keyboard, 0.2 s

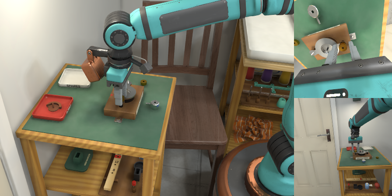R -60 617 806, 0 100 0, -24 0 -97, 33. Camera 1523, 2 61 79, 100 -3 0

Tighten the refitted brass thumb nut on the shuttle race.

> q23
